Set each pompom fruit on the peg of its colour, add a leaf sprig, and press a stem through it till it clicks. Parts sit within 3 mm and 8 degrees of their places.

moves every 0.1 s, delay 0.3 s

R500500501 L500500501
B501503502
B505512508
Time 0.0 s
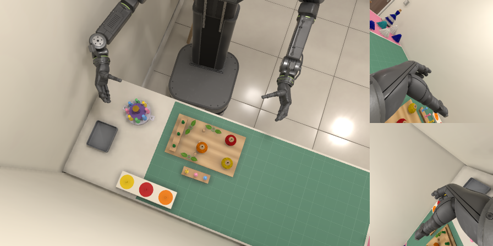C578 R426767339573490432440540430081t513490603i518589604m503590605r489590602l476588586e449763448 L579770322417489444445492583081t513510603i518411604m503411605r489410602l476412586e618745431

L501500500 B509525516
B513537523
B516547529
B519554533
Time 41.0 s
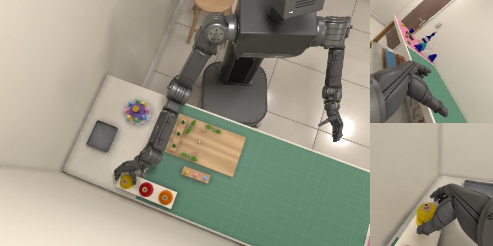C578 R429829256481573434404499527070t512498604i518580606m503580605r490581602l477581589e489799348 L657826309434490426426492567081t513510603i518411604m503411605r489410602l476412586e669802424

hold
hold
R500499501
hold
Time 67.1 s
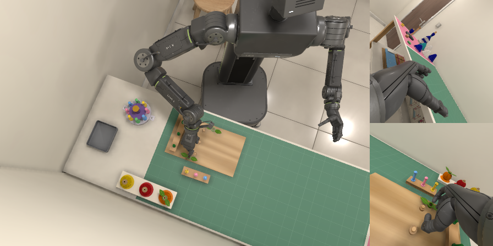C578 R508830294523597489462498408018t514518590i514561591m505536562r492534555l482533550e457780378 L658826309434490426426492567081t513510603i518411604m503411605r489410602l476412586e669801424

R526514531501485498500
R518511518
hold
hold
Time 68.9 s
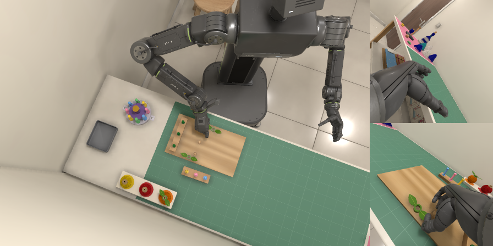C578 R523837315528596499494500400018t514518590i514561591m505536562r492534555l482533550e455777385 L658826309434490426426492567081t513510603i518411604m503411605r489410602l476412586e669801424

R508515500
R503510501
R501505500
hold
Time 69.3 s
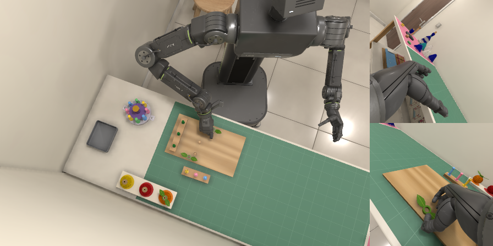C578 R528842315528596499495500400018t514518590i514561591m505536562r492534555l482533550e459785384 L658826309434490426426492567081t513510603i518411604m503411605r489410602l476412586e669801424

hold
hold
R500501501t500504500i500495500
hold
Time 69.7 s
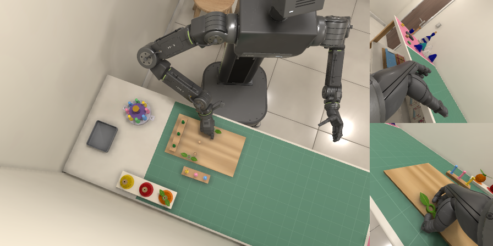C578 R529844314528596499495500400018t514518590i514561591m505536562r492534555l482533550e460787385 L658826309434490426426492567081t513510603i518411604m503411605r489410602l476412586e669801424

hold
R500501500t500503500i500496500
hold
Rt500502500
Rt500503500
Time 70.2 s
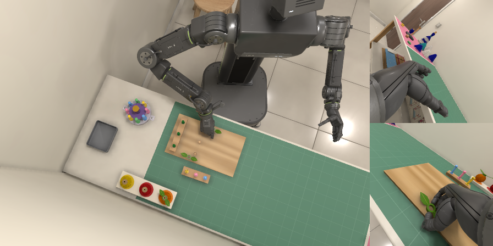C578 R529844315528596499495500400013t514521590i514557591m505536562r492534555l482533550e460787385 L658826309434490426426492567081t513510603i518411604m503411605r489410602l476412586e669801424

Rt500501500
R500497500t500501499i501497499m500500499r500500499l500500499
R500491500t500501499i501496499m500500497r500500498l500500498
R498478498t500502499
R495466495t500502500i500498500m500500497r500500497l500500498
R488458486500503500500i500498500m500500498l500500498
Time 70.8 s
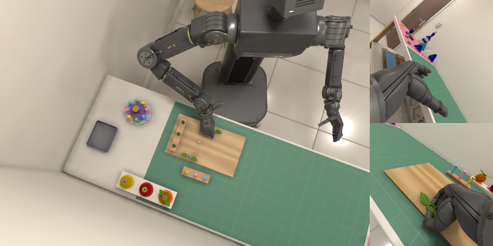C578 R529844315528596499495500400009t515524590i515554591m505536562r492534555l482533550e460787385 L658826309434490426426492567081t513510603i518411604m503411605r489410602l476412586e669801424

R480456479500506500500m500500498
R469462472500512500500t500502500i500497499r499501499l500501499
R462471469500517500500
R455482465500520500500
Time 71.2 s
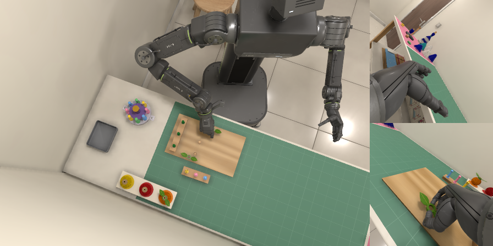C578 R528836313528596499495500400007t515524590i515553591m505536559r492534552l482533547e457782383 L658826309434490426426492567081t513510603i518411604m503411605r489410602l476412586e669801424

R451490461500521500500
R450494457500521500500t500501499
R449496456500521500500i500498500m500500501r500500501l501499501e503502487
R449497455499521501500i500499500e505505484
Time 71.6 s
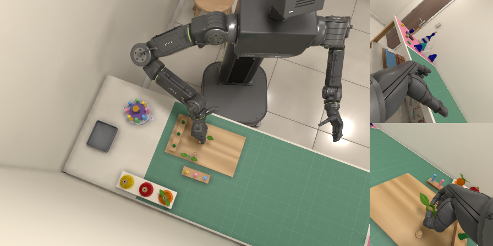C578 R519826304527596495482500402007t514524590i515552592m505536558r491534551l482534546e455776381 L658826309434490426426492567081t513510603i518411604m503411605r489410602l476412586e669801424

R449497455499521501500m500500502r500500502
R449497455499520501500l500500501
R449497455499520501500t500500501m500500502l500500501
R449497456500521500500r500500501l500500501
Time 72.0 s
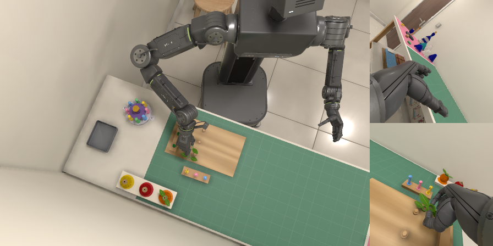C578 R500824289526596489457501410007t514525590i515552592m505536558r491534552l482533547e455776377 L657826309434490426426492567081t513510603i518411604m503411605r489410602l476412586e669802424

R450497456500521500500
R450497456500521501500
R450497455499521501500t500500499l500500501
R450497455499521501500m500500501r500500501
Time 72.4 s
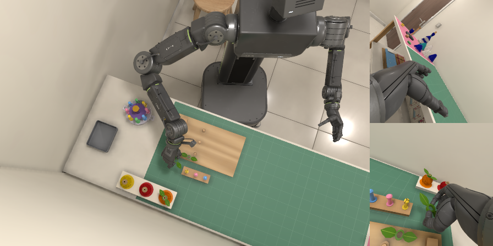C578 R484823274523596483438501421007t514524591i515552592m505536560r491534553l482533548e459780370 L657826309434490426426492567081t513510603i518411604m503411605r489410602l476412586e669802424

R450498456499521501500
R453500459499520501500
R459504463500518501500
R471512474500513501500t500501500
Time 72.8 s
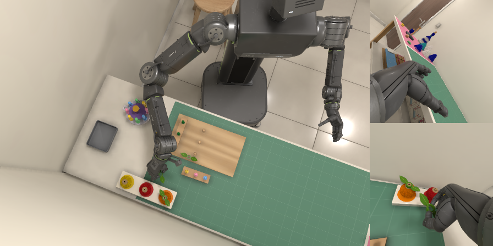C578 R467822259519596479422501438008t514524590i515552592m505536560r491534554l482533549e465782359 L657826309434490426426492567081t513510603i518411604m503411605r489410602l476412586e669802424

R483518484
R492516493
hold
hold
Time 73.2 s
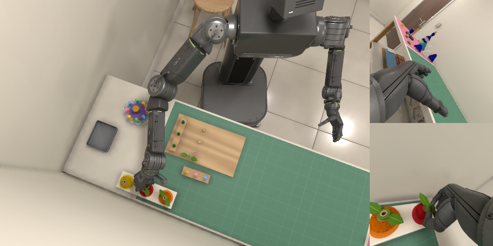C578 R453824247515596476411502454008t514524590i515552592m505536561r491534554l482533549e475780344 L657826309434490426426492567081t513510603i518411604m503411605r489410602l476412586e669802424

hold
hold
hold
hold
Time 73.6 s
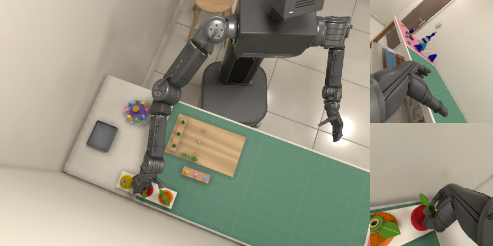C578 R451828245513596475410501457007t514524591i515552592m505536561r491534554l482533549e478780341 L657826309434490426426492567081t513510603i518411604m503411605r489410602l476412586e669802424

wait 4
R500499500499503503500
R500498500497506505500
R500499500
R500501501498504503500
R500503501
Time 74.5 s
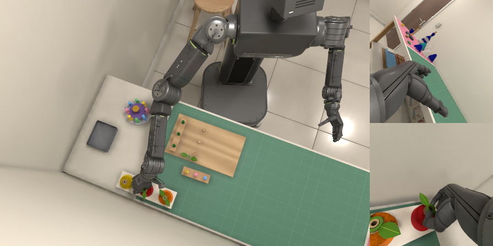C578 R451828245512596475410500457007t514524591i515552592m505536561r491534554l482533549e478781341 L657826309434490426426492567081t513510603i518411604m503411605r489410602l476412586e669802424

R500505501
R501506501
R501506501
hold
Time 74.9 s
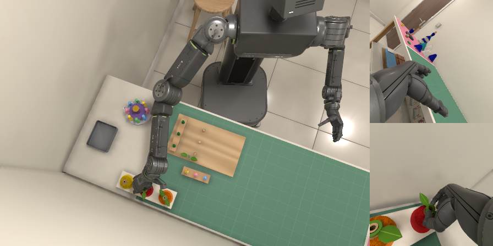C578 R451828244507596472408496462007t514524591i515552592m505536561r491534554l482533549e479782341 L658826309434490426426492567081t513510603i518411604m503411605r489410602l476412586e669802424

hold
hold
hold
R500500501i500499500
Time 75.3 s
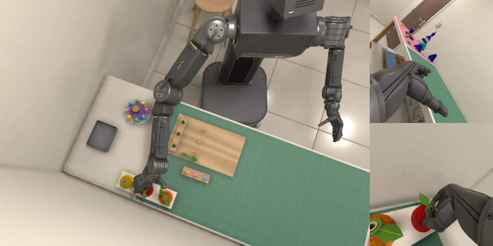C578 R451830244507596472408495462007t514524591i515552592m505536561r491534554l482533549e479782341 L658826309434490426426492567081t513510603i518411604m503411605r489410602l476412586e669802424

Ri500499500
Rt500499500i500501500
Rt500498500i500502499
Rt500496501i500503500
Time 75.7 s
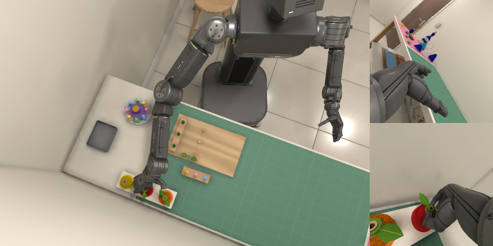C578 R451830244507596472408495462007t514524590i515552592m505536561r491534554l482533549e479782341 L658826309434490426426492567081t513510603i518411604m503411605r489410602l476412586e669802424

Rt500496501i500503500
Rt499492501i499507500
Rt499492501m500500501r500500501
Rt498493500l500500501
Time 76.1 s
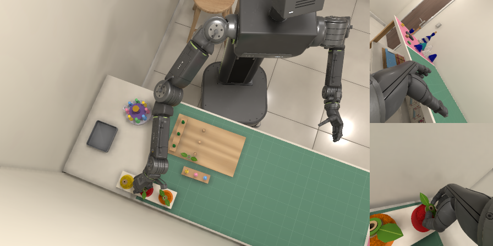C578 R451830244507596472408495462010t515523590i515554592m505536561r491534554l482533549e479782341 L658826309434490426426492567081t513510603i518411604m503411605r489410602l476412586e669802424

Rt500500499
R501490502t500503499l501500501
R502475503e490492504
R506469507500496500500t500502500
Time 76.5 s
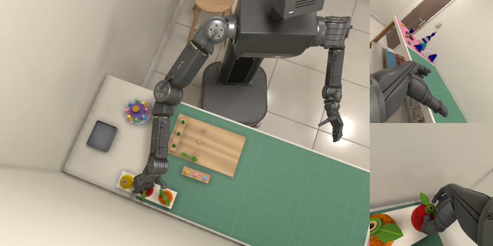C578 R451830244507596472408495462021t514514591i514561592m505536562r491534555l482533549e479782341 L658826309434490426426492567081t513510603i518411604m503411605r489410602l476412586e669802424

R514475515500489499500
R523488523500483498500t500501500
R530499529500478498500
R533507533500476498500
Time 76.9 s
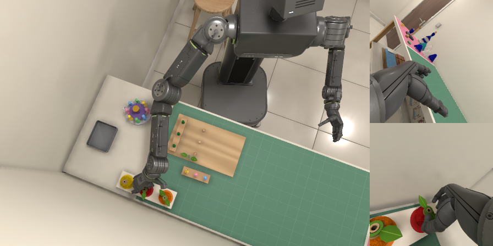C578 R451825245507596472408495462019t514517590i514561592m505536562r491534555l482533550e477781342 L658826309434490426426492567081t513510603i518411604m503411605r489410602l476412586e669801424

R535510535500475498500
R536512535500475497500
R536512535501475497500
R536512535501475497500
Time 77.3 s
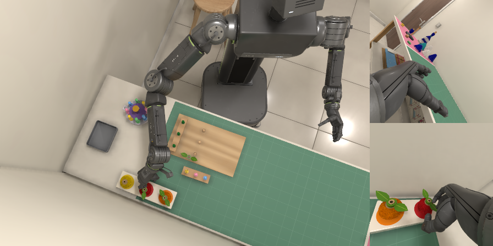C578 R459823253513596474417496444018t514518590i514561592m505536562r491534556l482533550e468782354 L657826309434490426426492567081t513510603i518411604m503411605r489410602l476412586e669801424

R536512535500474497500
R536512535500474497500
R536512534500474497500e485486523
R535513534500475497500
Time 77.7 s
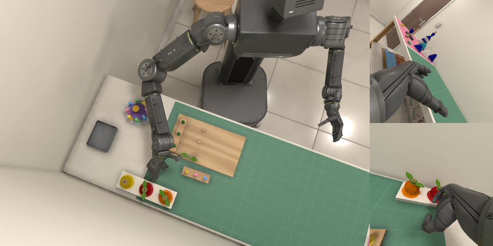C578 R471827263522595479435498424018t514518590i514561592m505536562r491534556l482533550e462782365 L657826309434490426426492567081t513510603i518411604m503411605r489410602l476412586e669801424

R535513534500475497500
R533514530500478497500
R530515523500483498500
R523513514500489498500
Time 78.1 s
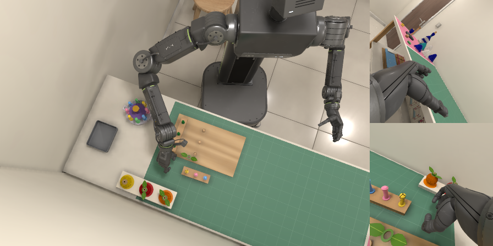C578 R481830273528595485456499410018t514518590i514561592m505536562r491534556l482533550e457778373 L657826309434490426426492567081t513510603i518411604m503411605r489410602l476412586e669802424

R514509508500494499500
R507504503
hold
hold
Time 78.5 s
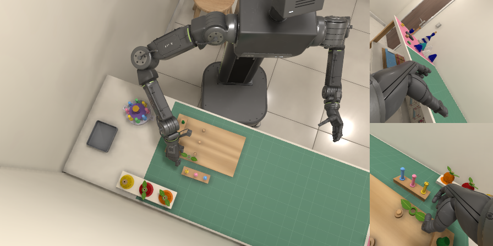C578 R492836282533594493478500402018t514518590i514561592m505536562r491534556l482533550e456777377 L657826309434490426426492567081t513510603i518411604m503411605r489410602l476412586e669802424

hold
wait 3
R507504500
R514509498
R518513497
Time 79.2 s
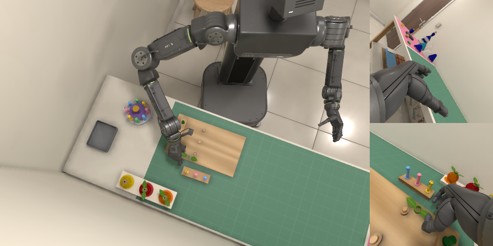C578 R494837283534594493481500402018t514518590i514561592m505536562r491534556l482533550e456778377 L657826309434490426426492567081t513510603i518411604m503411605r489410602l476412586e669802424

R518515497
R513516499
R508515500
R504510501
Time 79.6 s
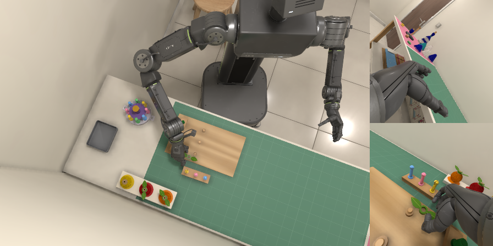C578 R498840282534594493481500402018t514518590i514561592m505536562r491534556l482533550e458781375 L657826309434490426426492567081t513510603i518411604m503411605r489410602l476412586e669802424

R501505501
hold
hold
Rt500502501i500497500
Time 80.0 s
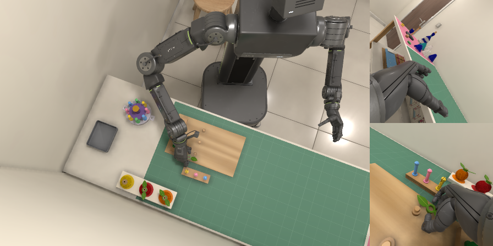C578 R500844282534594493481500402018t514518590i514561592m505536562r491534556l482533550e460785374 L657826309434490426426492567081t513510603i518411604m503411605r489410602l476412586e669802424

R500501500t501504501i501495500
Ri501495500
Rt500504500i500500499
Ri500500499
hold
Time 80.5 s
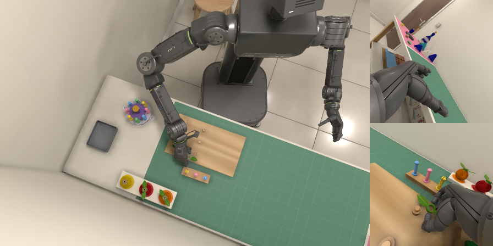C578 R500844282534594493481500402015t514520591i514559592m505536562r491534556l482533550e460785374 L658826309434490426426492567081t513510603i518411604m503411605r489410602l476412586e669802424

Rt500502500
Rt500503500
R500497501
R500491501t499500500i500498500l500500499
R498478500t499500499i500496499m500500498r500500498l500500498
R495464498500501500500t500500499m500500497
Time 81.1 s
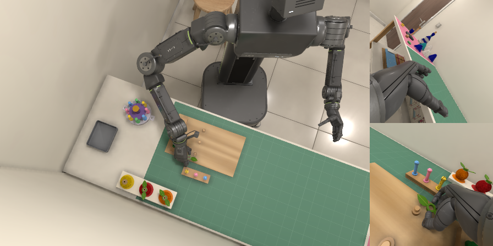C578 R500844282534594493481500402011t515523590i514559591m505536562r491534556l482533550e460785374 L658826309434490426426492567081t513510603i518411604m503411605r489410602l476412586e669802424

R487457495500504500500t500502499i500497499r500500498l500500498
R478456492500508500500t500501501i500497501m500500502r500500501l500500501
R469463489500513500500t500500501i500499500m500500502
R463472487500519500500i500499501m500500503
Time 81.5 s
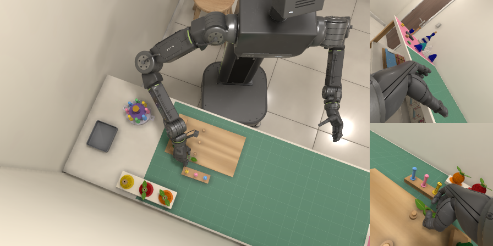C578 R499837281534594493480500402009t514524589i514556591m505536560r491534554l482533549e459782375 L657826309434490426426492567081t513510603i518411604m503411605r489410602l476412586e669802424

R458482484500522500500i500499500m500501501
R453489483500524500500t500502499i500497499m500501498r500500498l500500499
R450494481500524500500t500501500i500499500m500501500r500499500l500499500
R448495481500525501500t500503499i500497499m500500499r500500499l500500499
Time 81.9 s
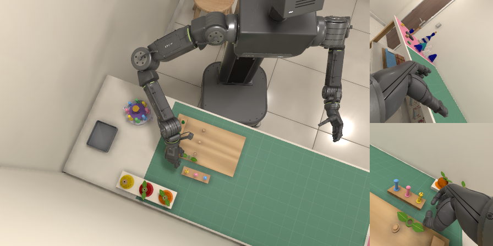C578 R489826277532594488466500406008t514525590i515554591m505536562r491534555l482533550e456777375 L657826309434490426426492567081t513510603i518411604m503411605r489410602l476412586e669802424

R447496480500525501500t500500501i500501501m500500501r500500501l501500501e506503487
R447497480500525501500m500500501r500500501e507503484
R447496480499525501500
R448497480500525500500t500499500
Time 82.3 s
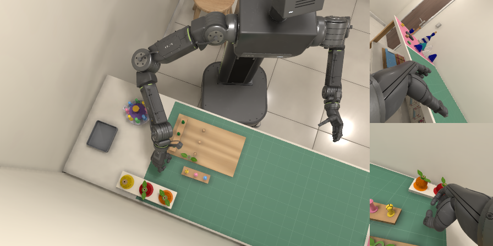C578 R473824271528594481442501418005t515527590i515552591m505537561r492534554l482533549e457777373 L657826309434490426426492567081t513510603i518411604m503411605r489410602l476412586e669802424

R447496480500525501500
R447497480500525501500
R448497480500525501500
R449497480499525501500
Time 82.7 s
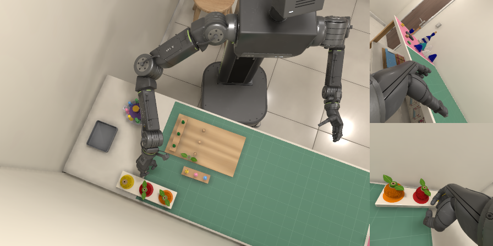C578 R456823264522594474422501437007t514526591i515553592m505537562r492534555l482533550e459778367 L657826309434490426426492567081t513510603i518411604m503411605r489410602l476412586e669801424

R454499482499524501500
R460504484500522501500
R471511488500515501500
R482517493500509501500
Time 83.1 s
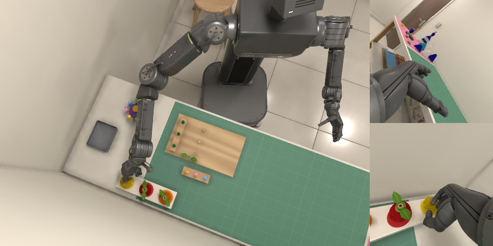C578 R438822257514594469408501461007t514525591i515553592m505537562r492534555l482533550e464779357 L657826309434490426426492567081t513510603i518411604m503411605r489410602l476412586e669801424

R491515497
hold
hold
hold
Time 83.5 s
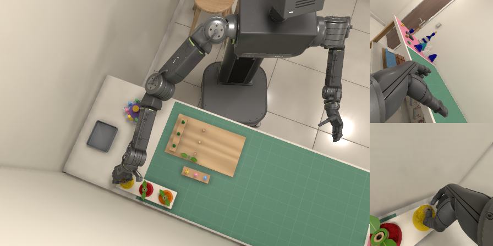C578 R429826253509594467403501476007t514525591i515553592m505537562r492534555l482533550e471778346 L657826309434490426426492567081t513510603i518411604m503411605r489410602l476412586e669801424

hold
hold
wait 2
R507499504500495500500t500495500i499505500
R515498507499490499500
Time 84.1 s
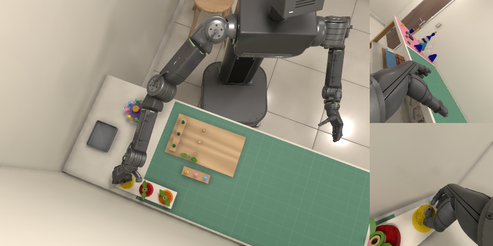C578 R428828253508594467403500477007t514525591i515553592m505537562r492534555l482533550e473778344 L657826309434490426426492567081t513510603i518411604m503411605r489410602l476412586e669801424

R524498512499483499500
R532497515499479498500
R537497517499476498500e477502537
R539496518499474498500
R540496518499474498500
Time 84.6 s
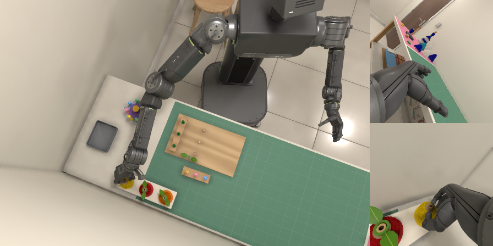C578 R432827254511594467405500469014t514521590i514558592m505537562r492534555l482533550e470780349 L657826309434490426426492567081t513510603i518411604m503411605r489410602l476412586e669801424

R540497518499474498500
R539497518499474497500
R539497518499473497500
R539496518499473497500
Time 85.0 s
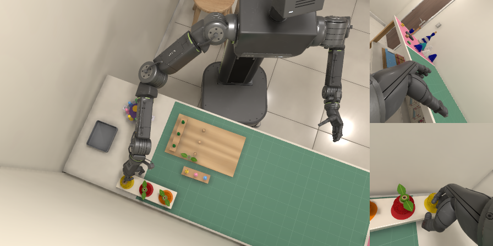C578 R444827260521593470417501445014t514521591i514558592m505537562r492534555l482533550e463780361 L657826309434490426426492567081t513510603i518411604m503411605r489410602l476412586e669801424

R540496518499473498500
R539496517499474498500
R539496517499474498500
R539496517499474498500
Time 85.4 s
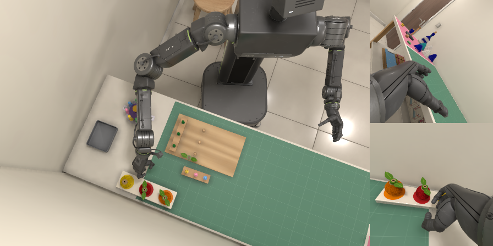C578 R456826265531592477436502423014t514521591i514558592m505537562r492534555l482533550e459778369 L657826309434490426426492567081t513510603i518411604m503411605r489410602l476412586e669801424

R539496517499474498500
R540497517499474497500
R539498517499474497500
R537500515498474497500
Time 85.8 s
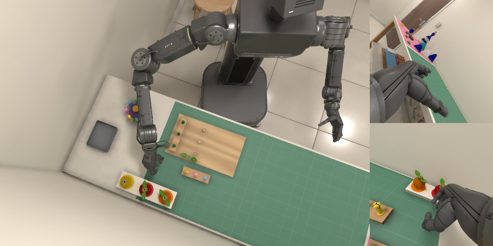C578 R469825270537592486460502409014t514521591i514558592m505537562r492534555l482533550e456776373 L657826309434490426426492567081t513510603i518411604m503411605r489410602l476412586e669801424

R535504514498474498500
R533512513499477498500
R530521512499482499500
R525529510500488499500
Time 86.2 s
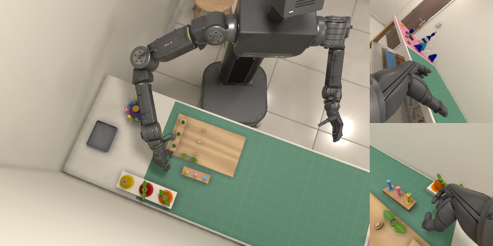C578 R481825276542591496487502401014t514521591i514558592m505537562r492534555l482533550e456775374 L657826309434490426426492567081t513510603i518411604m503411605r489410602l476412586e669801424

R519532507
R512525504
hold
hold
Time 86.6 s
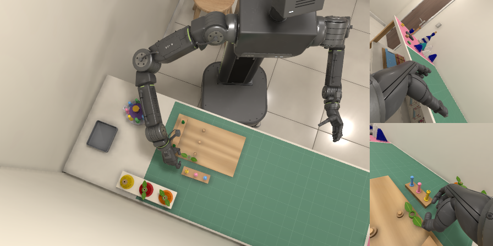C578 R491830280543590504509501400014t514521591i514558592m505537562r492534555l482533550e458779374 L657826309434490426426492567081t513510603i518411604m503411605r489410602l476412586e669801424

hold
hold
hold
R500499501
